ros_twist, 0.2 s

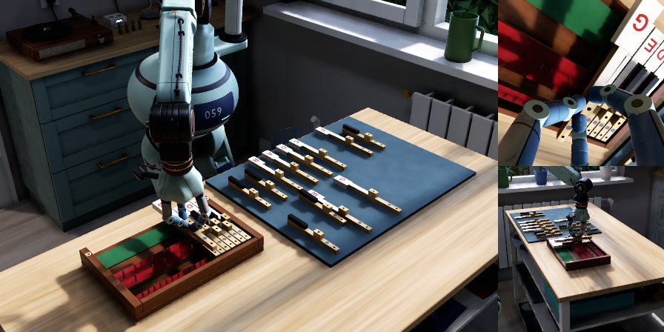R 482 -400 93, -8 9 -99, -1 100 9, 10, tips 0 -2 144, 16 7 146, -17 8 146. Base. Camera 1322 -957 837, -64 56 -52, 66 75 -1

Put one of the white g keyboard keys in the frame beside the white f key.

twist: {linear: {x: -0.012, y: 0.001, z: -0.026}, angular: {x: 0.00, y: 0.00, z: -0.26}}
gripper: {position: 0.000}
thumb: {thumb_x: 0.000, thumb_y: 0.000, thumb_z: 0.000}
index: {index_x: 0.000, index_y: 0.000, index_z: 0.000}
middle: {middle_x: 0.000, middle_y: 0.000, middle_z: 0.000}
cmd_vel: {linear: {x: 0.000, y: 0.000}, angular: {z: 0.00}}
